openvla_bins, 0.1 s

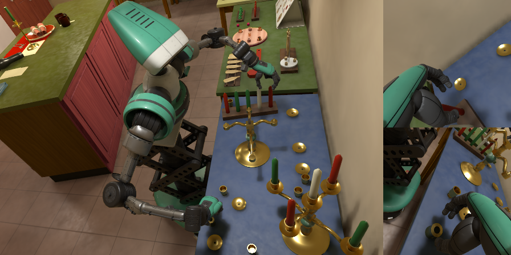R 70 337 1020, 22 69 69, 35 -72 60, 45, tips 15 17 124, 24 77 126, 7 77 126, -10 40 66, -22 39 60. L 353 -193 1250, 22 68 70, -96 0 29, 43, tips 15 -18 125, 24 -76 126, 6 -76 125, -10 -41 66, -22 -39 59. Base. Camera 1022, -22 -68 -70

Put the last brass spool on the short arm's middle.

129 134 133 129 128 129 94 128 130 128 128 126 128 128 126 128 128 128 128 128 128 128 128 128 128 128 128 128 114 128 128 128 128 128 128 128 128 128 128 128 128 128 128 128 128 128 128
